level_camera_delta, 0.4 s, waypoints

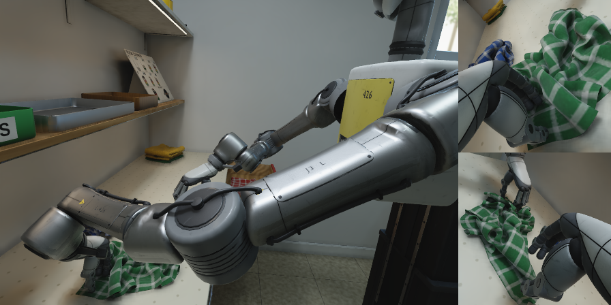R -92 390 746, -9 100 -3, -94 -9 -34, 44, tips 14 21 134, 25 80 136, 6 81 135, -11 81 131. L -298 495 536, 0 100 4, 2 4 -100, 35, tips 14 -22 135, 25 -73 136, 6 -74 136, -11 -75 131. Base. Camera 1313, 2 26 97, 100 -7 0

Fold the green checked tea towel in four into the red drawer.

R499500500500500500499t500500500m500499500r500499500 L500503501500500500486t501492499i500511500m500510500r500511500 B500500500
